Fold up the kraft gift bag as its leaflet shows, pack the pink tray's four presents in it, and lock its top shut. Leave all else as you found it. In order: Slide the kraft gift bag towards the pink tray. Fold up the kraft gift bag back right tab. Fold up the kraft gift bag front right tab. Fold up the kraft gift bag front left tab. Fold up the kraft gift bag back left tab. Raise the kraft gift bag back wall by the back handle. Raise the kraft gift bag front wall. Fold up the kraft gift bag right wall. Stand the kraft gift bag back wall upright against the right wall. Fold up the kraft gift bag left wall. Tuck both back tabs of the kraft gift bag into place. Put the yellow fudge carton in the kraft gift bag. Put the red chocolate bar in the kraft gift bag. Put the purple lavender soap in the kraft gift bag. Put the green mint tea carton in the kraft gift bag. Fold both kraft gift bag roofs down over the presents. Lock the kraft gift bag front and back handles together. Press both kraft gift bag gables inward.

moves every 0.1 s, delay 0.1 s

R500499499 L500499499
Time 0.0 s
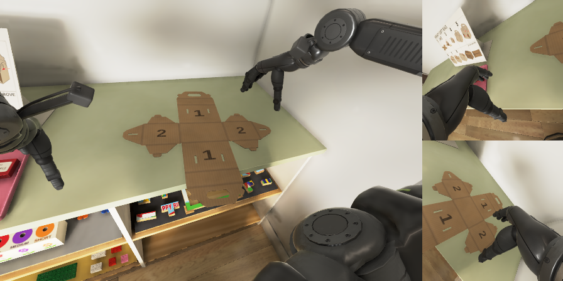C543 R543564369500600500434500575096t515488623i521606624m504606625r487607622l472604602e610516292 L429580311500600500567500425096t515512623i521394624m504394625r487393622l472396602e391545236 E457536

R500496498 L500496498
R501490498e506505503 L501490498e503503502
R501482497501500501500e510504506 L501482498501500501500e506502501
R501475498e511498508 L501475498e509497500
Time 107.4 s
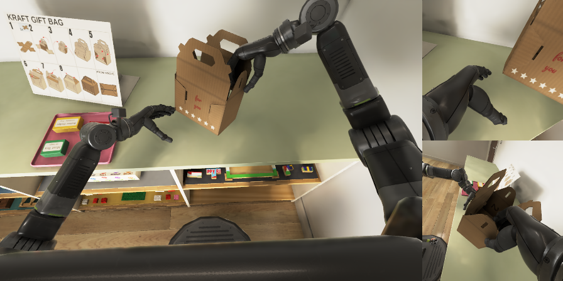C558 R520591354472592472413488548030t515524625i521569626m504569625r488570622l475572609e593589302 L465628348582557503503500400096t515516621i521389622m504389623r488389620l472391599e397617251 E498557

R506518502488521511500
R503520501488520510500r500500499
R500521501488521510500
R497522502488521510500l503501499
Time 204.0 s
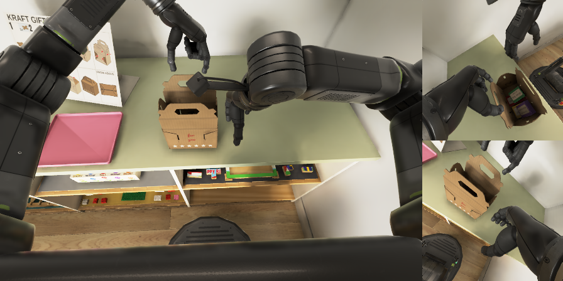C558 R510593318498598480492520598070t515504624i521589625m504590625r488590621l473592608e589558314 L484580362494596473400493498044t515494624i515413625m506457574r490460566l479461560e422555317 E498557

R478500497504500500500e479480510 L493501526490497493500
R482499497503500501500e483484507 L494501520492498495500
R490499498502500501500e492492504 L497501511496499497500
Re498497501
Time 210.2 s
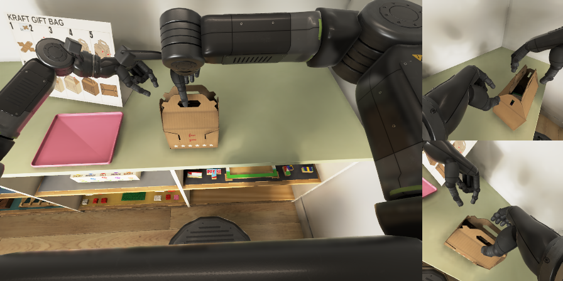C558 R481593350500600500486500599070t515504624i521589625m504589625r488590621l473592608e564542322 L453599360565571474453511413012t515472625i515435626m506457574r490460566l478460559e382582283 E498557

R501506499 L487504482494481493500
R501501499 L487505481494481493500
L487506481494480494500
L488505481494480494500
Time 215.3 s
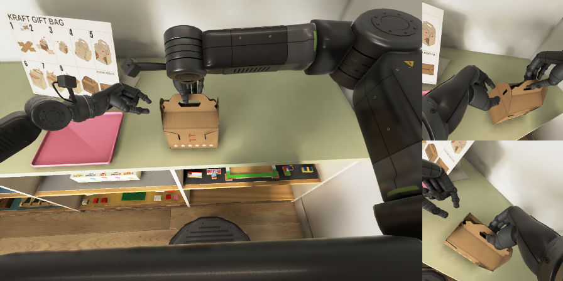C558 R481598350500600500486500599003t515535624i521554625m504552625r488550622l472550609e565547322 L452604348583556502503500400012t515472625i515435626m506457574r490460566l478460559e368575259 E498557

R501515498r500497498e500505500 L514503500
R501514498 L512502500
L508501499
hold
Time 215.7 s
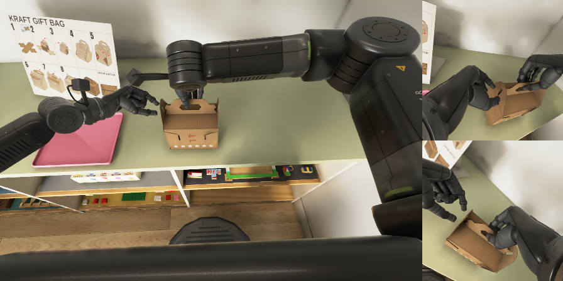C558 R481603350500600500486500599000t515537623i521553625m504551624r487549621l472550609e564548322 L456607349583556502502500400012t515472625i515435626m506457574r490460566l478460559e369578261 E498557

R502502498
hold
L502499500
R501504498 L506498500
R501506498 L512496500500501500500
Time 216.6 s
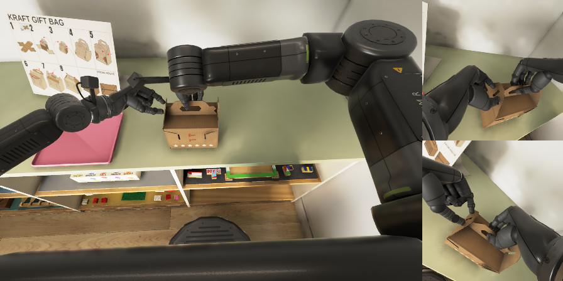C558 R481604350500600500486500599000t515537623i521552625m504551624r487549621l472550609e564549322 L462605349583556501501500400011t515472625i515435626m506457574r490460566l478460559e371580265 E498557

R501503498 L510501499
L510501499
L509501499i500499499
Lt502499499
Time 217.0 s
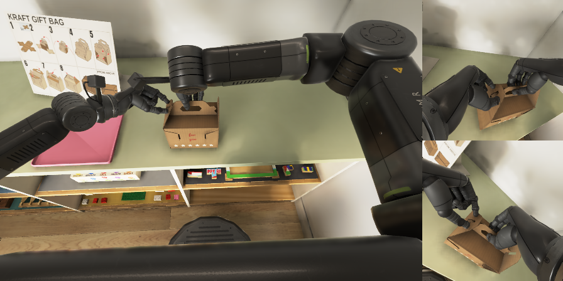C558 R481605350500600500486500599000t515537623i521552625m504551624r487549621l472550609e565549322 L465605349583556501502500400011t514472625i515435626m506457574r490460566l478460559e373582266 E498557

R501502498 Lt502499500
hold
Li500500501
Lt504499500
hold
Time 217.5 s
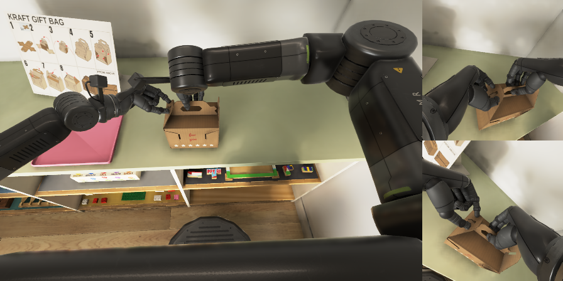C558 R481605350500600500486500599000t514537623i521552625m504551624r487549621l472550609e565549322 L466605349583556501501500400011t514472624i515435625m506456574r490460566l478460559e373582266 E498557

R501499500500500500500
Rt503510497m500499500
Lt501500500
L503501498t499501500i499499500
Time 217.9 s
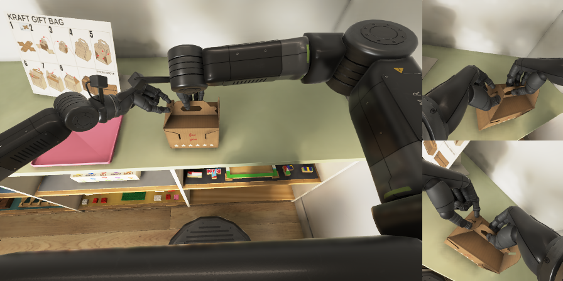C558 R482604350500600500486500599000t515537623i521552625m504551625r487548621l472550609e565549322 L466605349583556502502500400010t517471624i515435625m506456574r490460566l478460559e373582266 E498557

hold
R501499499 Lt498501500
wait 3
R500501499t501507498i500496499 L500501498t498501501
R500501498t500502500i500499500m500499500r500499500 L498500498
Rt500499500i500501500m500501500r500501500l500501500 L498500499i500499500
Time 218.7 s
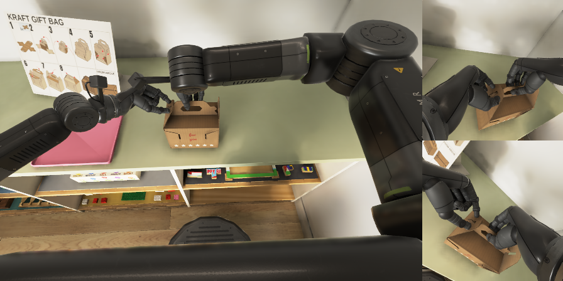C558 R481604350500600501486500599001t515536623i521552625m504551625r487549621l472550609e564549322 L465605349583556501501500400011t515472625i515435625m506456574r490460566l478460559e372582266 E498557

R500498498t500499500i500502500m500502500r500502500l500502500 L499499500
R501488498499500501500t500498500i500502500m500503500r500503500l500503500 Lt501500500i500501500
R504476498499500502500t500497500i500502500m500503500r500503500l500503500 Lt501499499
R515473499500502508500t500493500i500509499m500509500r500509500l500509500
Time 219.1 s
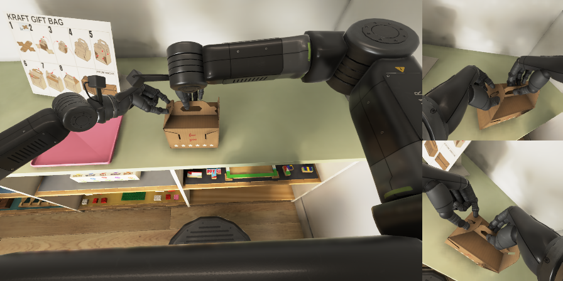C558 R481602349499600500486500599005t515535624i521555625m504554625r487551621l472552609e565549322 L465605349583556501501500400012t514472625i515435625m506456574r490460566l478460559e372581265 E498557

R526477499499504514500i500511499m500511500r500510500l500512500
R535484500498505518500i500509500r500510500l502509500
R536488500498504519500t500499501i500504501r500508501l501508500e555510482
R535492499499504519500l500506500e556512477
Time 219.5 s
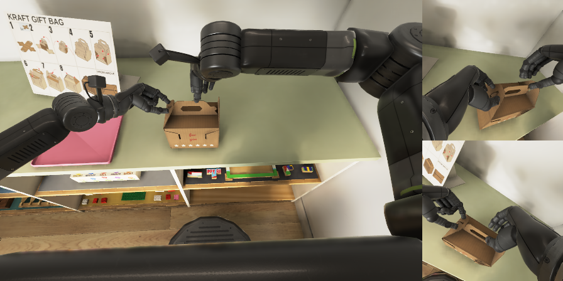C558 R491594349480598499491499600022t515528624i521566625m504564625r487562621l473563609e579549319 L465605349583556501501500400011t515471624i515435625m506456574r490460566l478460559e372581266 E498557

R534493499499504520500l499504500
R533498499498504519500
R532504499498504519500
R530513499498503519500
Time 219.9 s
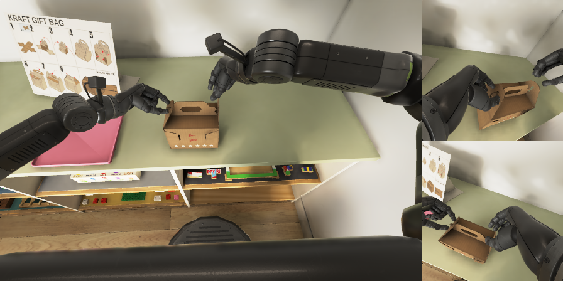C558 R504592349452588499498500600022t515528625i521566626m504565625r487566622l472568609e605557305 L465605349583556501501500400011t515471624i515435625m506456574r490460566l478460559e372581266 E498557

R527522500499501519500
R524529500500500518500
R520530500500500516500
R512519499500500510500
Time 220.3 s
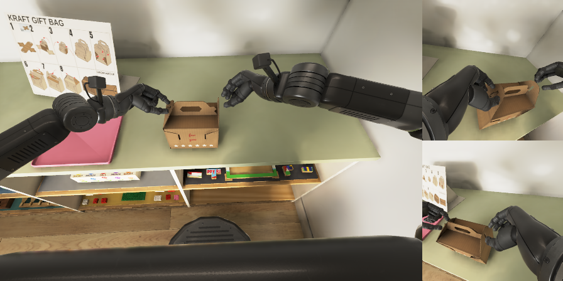C558 R513602349432573499498500600022t515528625i521566626m504565625r487566622l472568609e617567290 L464605349583556501501500400011t515471624i515435625m506456574r490460566l478460559e372581266 E498557

hold
hold
hold
hold
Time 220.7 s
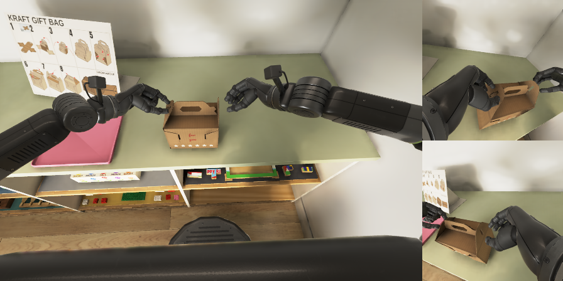C558 R514604349429571499498500600022t515528625i521566626m504565625r487566622l472568609e618568288 L465605349583556501501500400011t515471624i515435625m506456574r490460566l478460559e372581266 E498557

hold
R500499500 L500500500
hold
hold
R500500500 L500499499
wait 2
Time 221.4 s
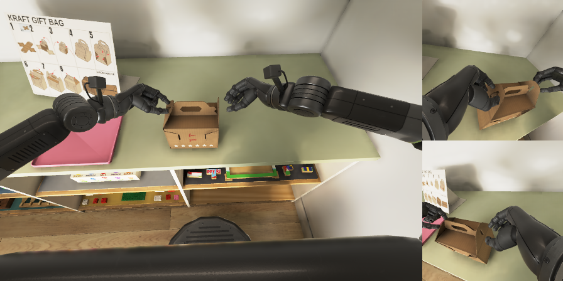C558 R514604350429571499498500600022t515528625i521566626m504565625r487566622l472568609e618568288 L464606349583556501501500400011t515471624i515435625m506456574r490460566l478460559e372581266 E498557

R492501499e495501507 L501499500
R484502498500501500500e490505512 L502499500
R481501498 L502499500500501500500
R483499499 Li500499500
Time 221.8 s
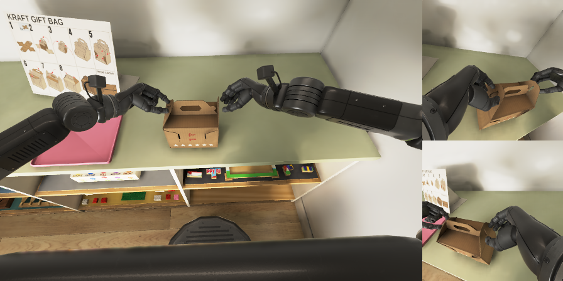C558 R510605349429571500499500600022t515528625i521566626m504565625r487566622l472568609e616569291 L465605349583556501501500400010t515471624i515435625m506456574r490460566l478460559e372581266 E498557

R486499499 L502500499
R489500499
R491501499 L503500499
R492501499 L504501499
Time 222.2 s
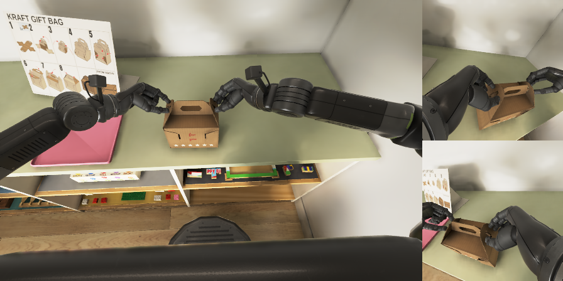C558 R504605349429571500500500600021t515528625i521565625m504565625r487566622l472568609e612571295 L465605349583556501501500400011t515471624i515435625m506456574r490460566l478460559e372581266 E498557

R494500499 L505501499
L506501499
R498500499 L506502499
hold
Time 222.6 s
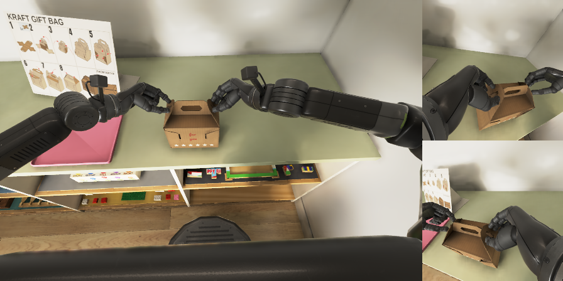C558 R503605349429571500500500600021t515528625i521564625m504565625r487566622l472568609e611572296 L466605349583556501501500400010t515471624i515436625m506456574r490460566l478460559e373582267 E498557

hold
R506493498t501495500i500507501m500505501r500505500l500505500 L496496498t500507501i499491501
R514484498t501489500i501515500m500511500r500511500l500511500 L487489498t500515500i499483500
R523474500t500484500i500518500m500516500r500515500l501512500 L477480499t500519500i500480500
R526468500t500485500m500515500r500513500l501512500 L471474499i500487500
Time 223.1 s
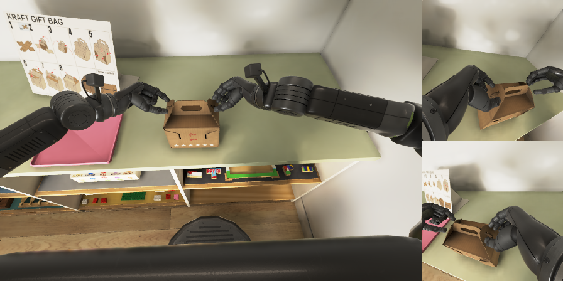C558 R506601349429571500500500600037t515522625i521574626m504572625r487573622l472575610e615568293 L462603349583556500501500400026t515481625i515424626m506456574r490460566l478460559e370578264 E498557

R528464499r500509500 L467469499t500507500i500495500
R529462499m500504500l500505500e518472482 L466467498t500502500
R530461500l500503500e518473480 L467467498
R528463500e516478480 L469468499
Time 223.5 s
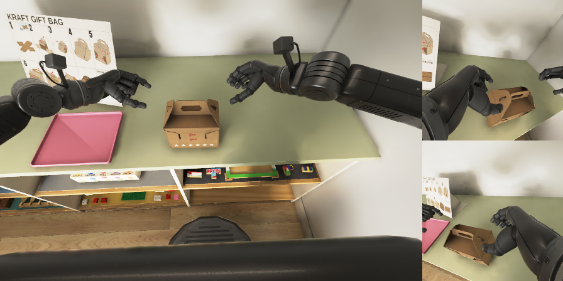C558 R518587349429571500500500600060t515510625i521584626m504584625r487584622l473585610e622557285 L449591349583556501501500400040t515491624i515415626m506456574r490460566l478460559e365568258 E498557

R518477500 L480480499
R507490500 L492491500
hold
hold
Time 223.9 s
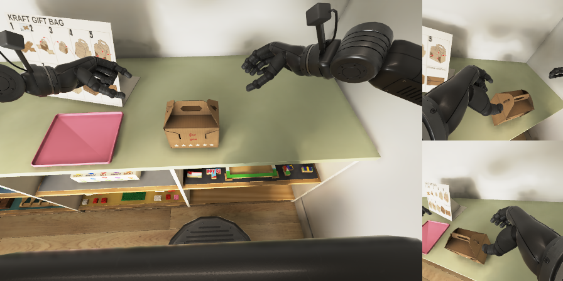C558 R524579349429571500499500600060t515509625i521584626m504584625r487585622l473587610e624555283 L442584349583556500500500400040t515491624i515415626m506456574r490460566l478460559e364566256 E498557

hold
hold
hold
hold
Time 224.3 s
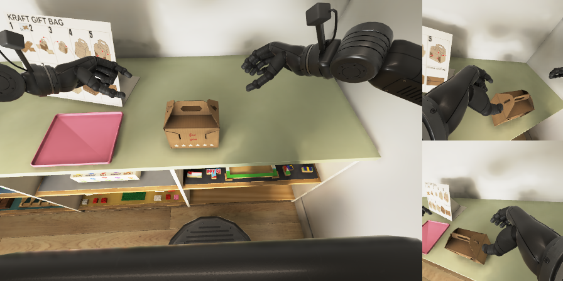C558 R524579349429571500499500600060t515509625i521584626m504584625r487585622l473587610e624555282 L442584349583556500500500400040t515491624i515415626m506456574r490460566l478460559e364566256 E498557

hold
hold
hold
L500499499
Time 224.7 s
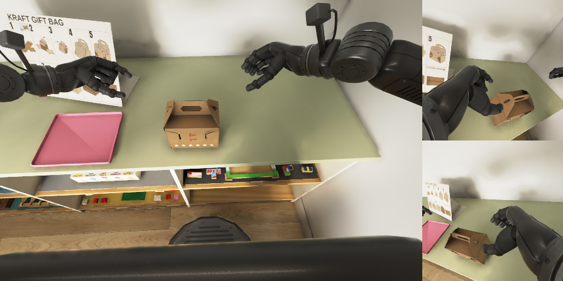C558 R524579349429571500499500600060t515509625i521584626m504584625r487585622l473587610e624555282 L442584349583556500500500400040t515491624i515415626m506456574r490460566l478460559e364566256 E498557

hold
hold
hold
hold
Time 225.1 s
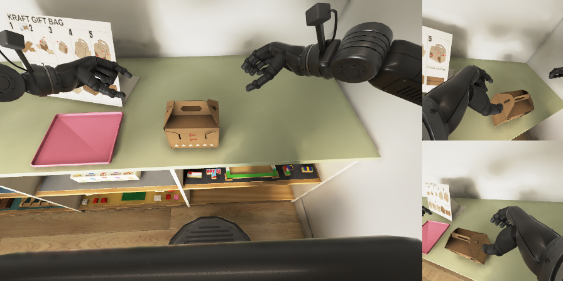C558 R524579349429571500499500600060t515509625i521584626m504584625r487585622l473587610e624555282 L442584349583556500500500400040t515491624i515415626m506456574r490460566l478460559e364566256 E498557

done
